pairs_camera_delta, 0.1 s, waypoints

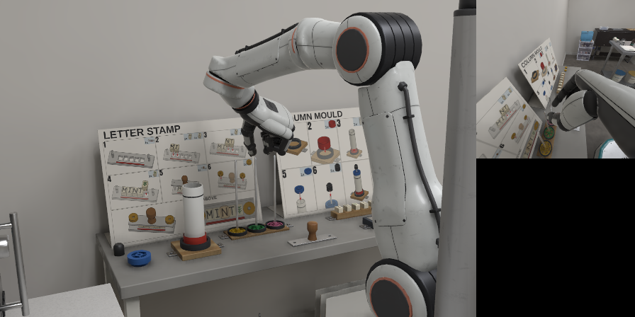R 57 -25 1344, -16 68 72, 95 -9 30, 6, tips 21 47 177, 22 86 178, 9 62 105, -14 57 94, -30 56 85. Camera 515, -2 -97 -23

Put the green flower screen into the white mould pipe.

position x=-2 y=+8 z=+9 rotation rx=+0.1 ry=+0.0 rz=+0.0 thumb thumb_x=-1 thumb_y=-1 thumb_z=+0 index index_x=+0 index_y=+0 index_z=+0 middle middle_x=+0 middle_y=-1 middle_z=+0 ring ring_x=+0 ring_y=+0 ring_z=+0 little little_x=+0 little_y=+0 little_z=+0
